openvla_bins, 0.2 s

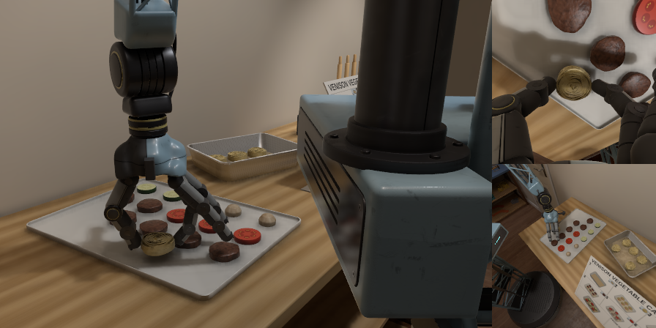R -150 119 771, 2 95 31, 99 -7 16, 52, tips 0 -39 176, 30 114 165, 0 37 178, -30 114 166. Camera 398, 2 -95 -31

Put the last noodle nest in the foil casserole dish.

135 102 141 128 114 124 62 128 128 128 128 127 129 128 128 128 128 127 128
